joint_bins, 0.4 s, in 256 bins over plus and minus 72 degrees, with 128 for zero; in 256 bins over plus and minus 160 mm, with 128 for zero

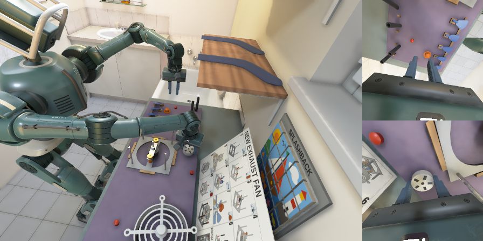R joints 93 -4 -114 32 -61 72 136, 626 -7 39, 5 17 -98, -97 24 0, 52. L joints 120 40 -113 88 -68 89 -42, 505 228 189, 0 1 -100, -99 -10 0, 26. Torso joints 326. Base. Camera 622 -532 675, -6 75 -66, 99 15 7

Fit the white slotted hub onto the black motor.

143 145 132 164 128 131 126 98 128 128 128 128 128 128 128 60 128 128 128 128
